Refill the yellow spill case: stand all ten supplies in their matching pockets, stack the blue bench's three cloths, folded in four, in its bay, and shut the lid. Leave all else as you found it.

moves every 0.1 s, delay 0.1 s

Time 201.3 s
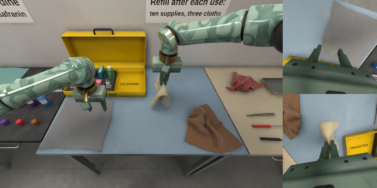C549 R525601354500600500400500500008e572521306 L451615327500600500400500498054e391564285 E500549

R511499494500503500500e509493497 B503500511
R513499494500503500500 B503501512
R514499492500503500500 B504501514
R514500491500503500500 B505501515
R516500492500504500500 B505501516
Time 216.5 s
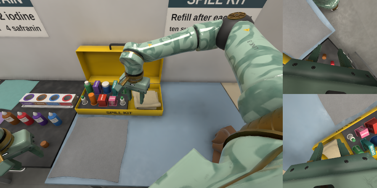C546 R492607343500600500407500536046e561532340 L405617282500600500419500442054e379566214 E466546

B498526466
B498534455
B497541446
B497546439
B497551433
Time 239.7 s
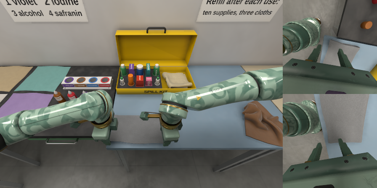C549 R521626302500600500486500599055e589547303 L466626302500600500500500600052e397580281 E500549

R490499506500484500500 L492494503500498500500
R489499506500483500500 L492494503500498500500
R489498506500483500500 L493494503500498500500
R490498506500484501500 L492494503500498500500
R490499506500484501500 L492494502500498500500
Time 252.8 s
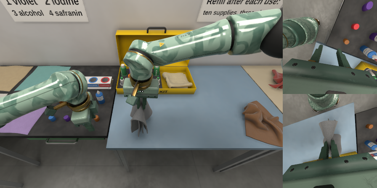C549 R498601321500600500400500505009e566523307 L450615310501600500481501598046e386570277 E500549

B504473537
B506464548
B507456559
B508450568
B510446573
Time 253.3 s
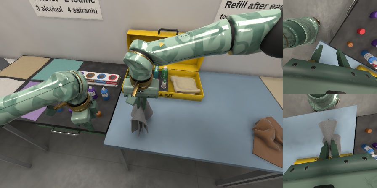C549 R498601321500600500400500505009e566523307 L450615310500600500481500598046e386570277 E500549

B511444577
B511443578
R500500500500499500500 B510444576
B509448571
B508452565
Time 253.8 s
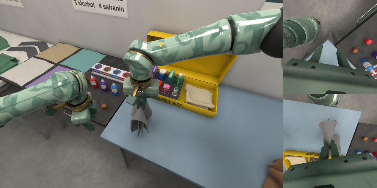C549 R498601321500600500400500505009e565523307 L450615310500600500481500598046e385570277 E500549

B507459556
B505466546
B503475533
B502485519
hold
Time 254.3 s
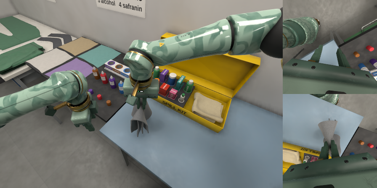C549 R498601321500600500400500505009e565523307 L450615310500600500481500598046e385570277 E500549

hold
hold
R500499499
L501499499
hold
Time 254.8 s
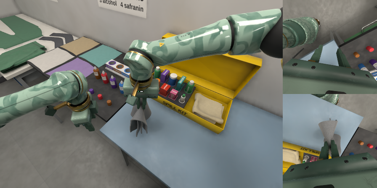C549 R498601321500600500400500505009e565523307 L450615310500600500481500598046e386570277 E500549

hold
hold
hold
hold
hold
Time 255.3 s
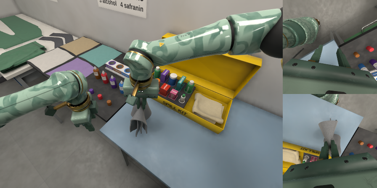C549 R498601321500600500400500505009e566523307 L450615310500600500481500598046e386570277 E500549

hold
hold
hold
hold
hold
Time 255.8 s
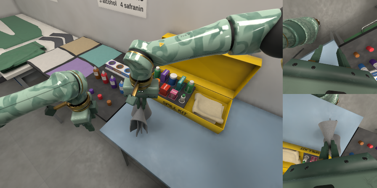C549 R498601321500600500400500505009e566523307 L450615310500600500481501598046e386570277 E500549

hold
hold
hold
hold
hold
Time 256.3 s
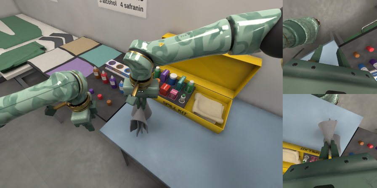C549 R498601321500600500400500505009e566523307 L450615310500600500481501598046e386570277 E500549

hold
hold
hold
hold
hold
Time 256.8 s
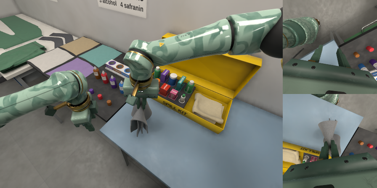C549 R498601321500600500400500505009e566523307 L450615310500600500481501598046e386570277 E500549

hold
hold
E496499
E477498
E446495
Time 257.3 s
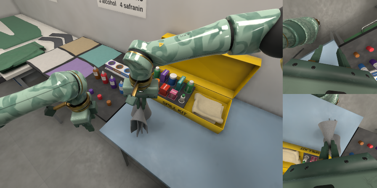C549 R496601321500600500400500503009e564523309 L448615308500600500479501598046e385570274 E499549

E413493
E393491
E393491
E414493
E447496
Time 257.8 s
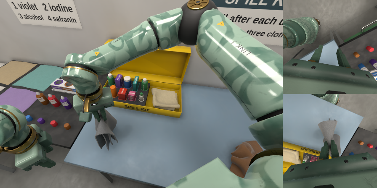C546 R454602308500600500410500455009e519524329 L417616275501600500436501577046e377570215 E471546

hold
hold
hold
hold
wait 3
R508499503500501500500
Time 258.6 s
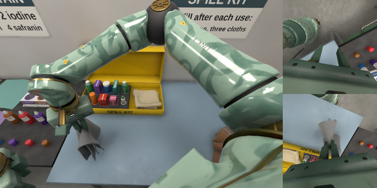C546 R447602304500600500415500448009e511524330 L413616267501600500429501571046e379571204 E466546

R517499506500503500500
R525498510500504500500
R530498512500504500500
R535497514500505499500
R540498516500507499500
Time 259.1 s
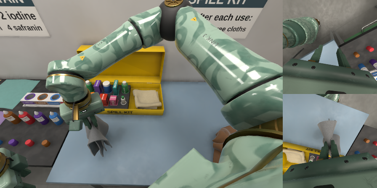C546 R458601309499600500412499453009e523522336 L413616267501600500429501571046e379571204 E466546

R542498517500508499500
R542497517500508499500
R543497517500508499500
R543498517500508499500
R544498518500508499500
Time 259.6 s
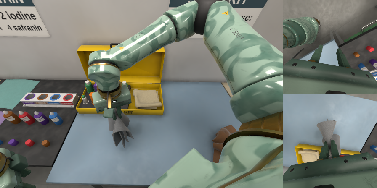C546 R480600318499600500406499466009e547521340 L413616267501600500429501571046e379571204 E466546

R544498518500507499500
R543499519500507499500
R541499519500507499500
R541499519500506499500
R542499520500506500500
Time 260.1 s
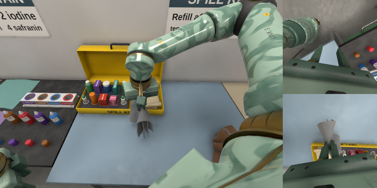C546 R502599328500600500403500477009e573522337 L413616267501600500429501571046e379571204 E466546

R543499520500507500500e549516482
R543499519500507499500e546518480
R542499520501507499500e542520478
R540499521501506499500e536519478
R538501524500506499500
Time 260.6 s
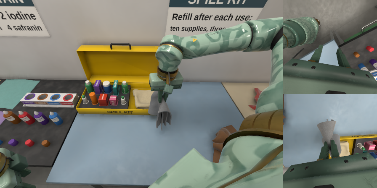C546 R524599339499600500401499488009e597532326 L413616267501600500429501571046e379571204 E466546

R536502528500506499500
R532503533500507499500
R527504536500506499500
R521505536501505499500
R515506536501504500500
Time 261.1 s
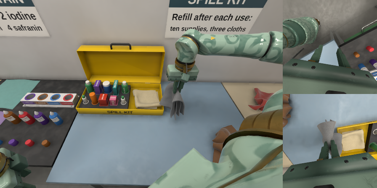C546 R541601355500600499400500497009e603536320 L413616267501600500429500571046e379571204 E466546

R505507534501503500500
R496508530
R488507523
R483506517
R481506511500501500500
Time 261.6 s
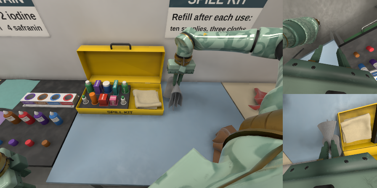C546 R539605370500600500400500500009e595534327 L413616267500600500429500571046e379571204 E466546

R480505506e482494513
R478504503e480494512
R477504501501501499500
R476506500500500498500
R476506500500500497500
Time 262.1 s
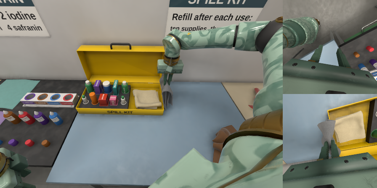C546 R529608372502600500400502501009e583531334 L413616267500600500429500571046e379571204 E466546

R476506501500500496500
R477507501501501496500
R477508500501501496500
R478509500500500495500
R479509500500500495500
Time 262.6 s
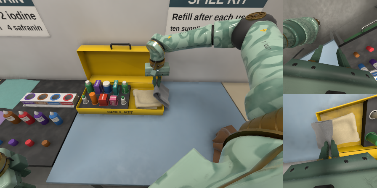C546 R515613372510600500400510501009e568532339 L413616267500600500429500571046e379571204 E466546

R480510500500500496500
R480511500500500496500
R481512500500500495500
R480513500501500495500
R481514500501500495500
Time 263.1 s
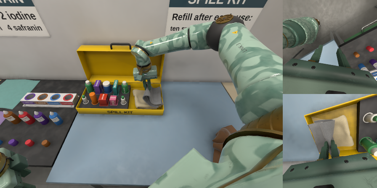C546 R505619373517599499401517501009e552535342 L413616267500600500429500571046e379571204 E466546

R481515500500500496500
R482516501500500496500
R484515500501500496500
R487513500501500497500
R490510500500500498500
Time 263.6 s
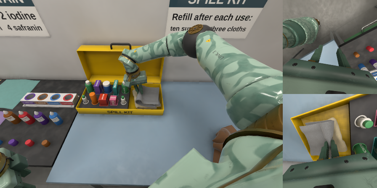C546 R496627373524597500403524501009e538541341 L413616267500600500429500571046e379571204 E466546

R492508500
hold
R499501499
hold
hold
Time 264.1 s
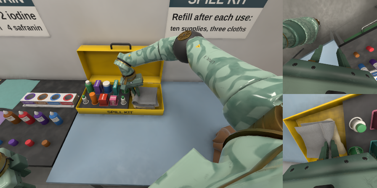C546 R493630373525597499403525501009e535543341 L413616267501600500429500571046e379571204 E466546

R499501500500501499510
R498501500500501499519
R498501500
R498500500
R498499500
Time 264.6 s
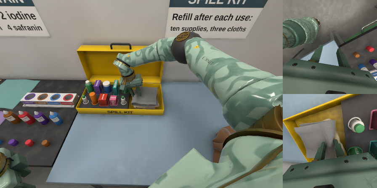C546 R492630373526596499404526502028e533544340 L413616267501600500429501571046e379571204 E466546

R498497500
hold
hold
hold
R498491499500500502500
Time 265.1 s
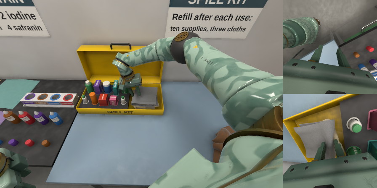C546 R491630373526596499404526502028e532543340 L413616267501600500429500571046e379571204 E466546

R496482499501500503500
R496472498501501505500
R498467495500502508505
R502467490500505509500
R506471483501506509508
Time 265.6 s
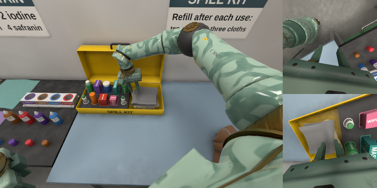C546 R490617372517599500402517504033e543535342 L414616267501600500429501571046e379571204 E466546

R510479475501508507500
R514486468500509505503
R516490464500509503500
R516491462500509503503
R517493462500509503500
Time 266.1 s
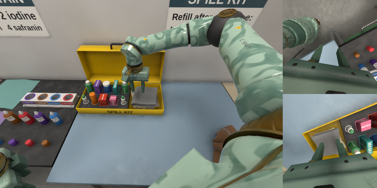C546 R496608357506600500402506519042e561530341 L413616267501600500429501571046e379571204 E466546

R517493463500509502500
R515493467499508502500
R513494471499507502504
R511496476500506502500
R508497481500504501500
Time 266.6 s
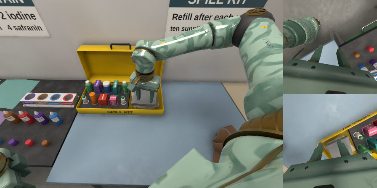C546 R504605340501600500406501533046e574530338 L413616267501600500429501571046e379571204 E466546

R505498489
R502499496499501500500
hold
hold
B499499499
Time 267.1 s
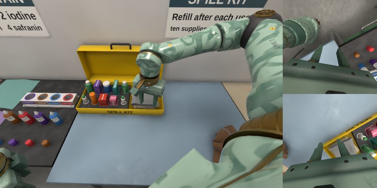C546 R505604336500600500407500536046e575530337 L413616267501600500429501571046e379571204 E466546

B497496495
B494491489
B490486483
B486481477
B483477472
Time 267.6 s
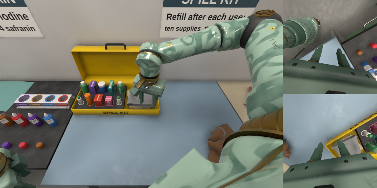C546 R505604336500600499407500536046e578530336 L414616267501600500429501571046e381571205 E466546

B480473467
B477470463
B474467458
B472464455
B470462453
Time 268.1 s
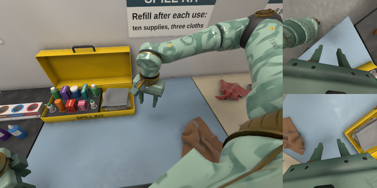C546 R505604336500600499407500536046e580530336 L414616267501600500429501571046e381571206 E466546

B469461451
B468459449
B468459448
B468459449
B469460450
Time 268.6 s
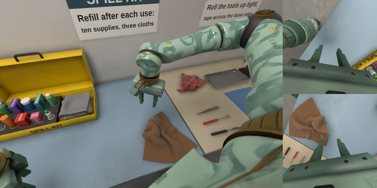C546 R505604336500600499407500536046e580530336 L413616267500600500429501571046e381571206 E466546

B470461452
B471463454
B473466457
B476469461
B479472465
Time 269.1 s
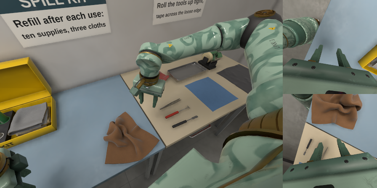C546 R505604336500600499407500536046e578530336 L413616267500600500429500571046e380571206 E466546

B481475469
B484479475
B488484481
B492489486
B496494492
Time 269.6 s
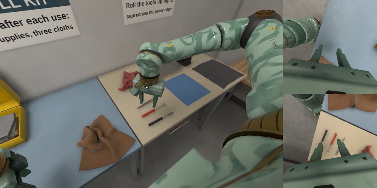C546 R505604336500600499407500536046e576530337 L413616267500600500429500571046e379571204 E466546

hold
hold
hold
hold
hold
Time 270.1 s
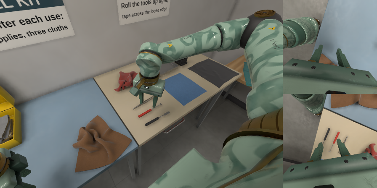C546 R505604336500600499407500536046e575530337 L413616267501600500429500571046e379571204 E466546

E507500
E530502
E562505
E592508
E608509
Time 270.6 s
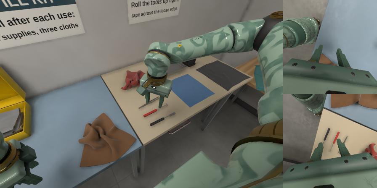C547 R521604334500600500413500549046e590530325 L420616279501600500440501580046e376570222 E474547

E604509
E580507
hold
hold
hold
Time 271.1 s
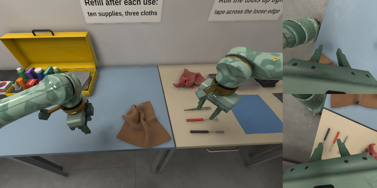C549 R563603316500600500442500581046e622529278 L449615309500600500480500598046e385570276 E499549

hold
hold
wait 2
R494503499500501500500 L505501500500503500500
R487507498 L511503500500506500500
R481512497500502500500 L516505500500509500500
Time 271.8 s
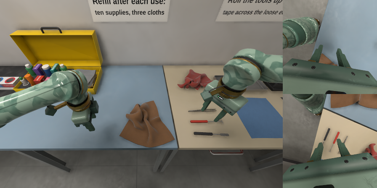C549 R563604315500600500444500583046e621530278 L451615310500600499484501599046e387570278 E500549

R476514496500503500500 L520506501500511500500
R472517495500504500500 L524508501501514500500
R469518495501504500500 L527509501501516500500
R467519495501504500500 L529509500500516500500
R467520495501504500500 L529509501500516500497
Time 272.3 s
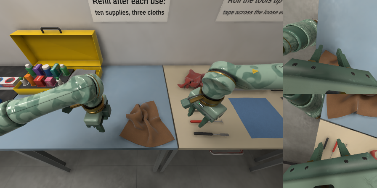C549 R549613312500600500449500586046e611535290 L463620310500600500508500600046e398576284 E500549

R467522495500504500500 L528510501501516500497e527515507
R469523495500504501497 L527513501501515500500e526517503
R474524496501503501500 L523517501501513500500e524518500
R479526497501503501500 L520519502500510500500e520518497
R484526497 L515521501500508500500
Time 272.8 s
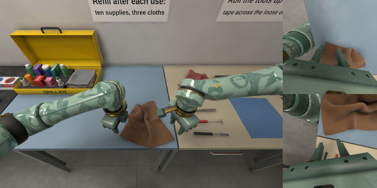C549 R533625310500600500455500589043e598545299 L477627311499600500534500594043e411584286 E500549

R489524498500501500500 L511521502501506499500
R494522498 L506520501
R498518499 L502517500
R500510500 L500511499500500500500
hold
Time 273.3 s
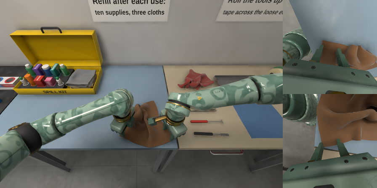C549 R529637309500600500456500590043e594551300 L481637312500600500541500591043e415590283 E500549

R500500499
hold
hold
hold
R500502500 L500503500
R500506500 L500506500
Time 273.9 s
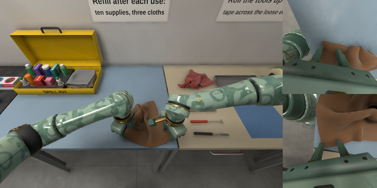C549 R529637309500600500456500590043e594552300 L481638312500600500541500591043e415590282 E500549

R500508500 L500507500
R500507500 L500506500
L500504500
hold
hold
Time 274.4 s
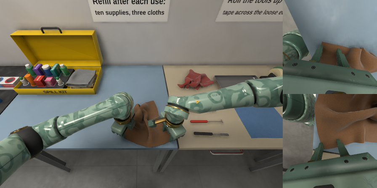C549 R529640309500600500456500590043e593553300 L481640312500600500541500591043e415591282 E500549

R500503500500500500496 L500503499500500500496
hold
hold
hold
R501502499499500500494 L500503500500500500494
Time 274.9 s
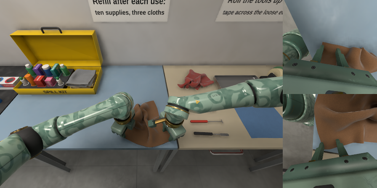C549 R529640310500600501456499590039e593553300 L481640312500600500541499591039e415591282 E500549

hold
hold
hold
R500503499500500500495 L500503500500500500495
hold
hold
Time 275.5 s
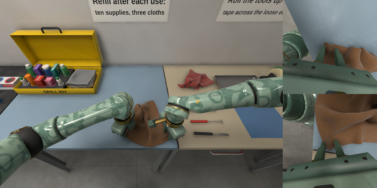C549 R529640309500600501456499590029e594553300 L481640312500600501541499591029e415591282 E500549

hold
R501502499499500500495 L500503499500500501495
hold
hold
hold
R500503500500500499495 L499503499499500500495
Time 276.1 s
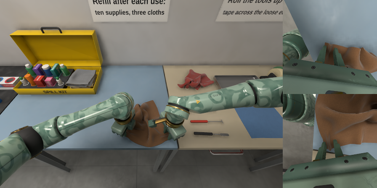C549 R529640309499600500456499590024e594553300 L481640312500600501541499591024e416591282 E500549

hold
hold
L500503500500500500500
R501502499500500500495 L500503500500500500495
hold
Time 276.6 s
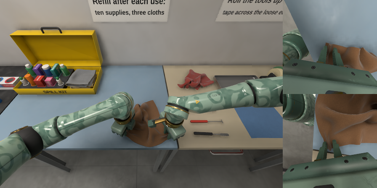C549 R529640310500600501456499590014e593553300 L481640312500600501541499591015e416591282 E500549

hold
R500503499499500500500
R500503499499500500495 L499503499500500500495
hold
hold
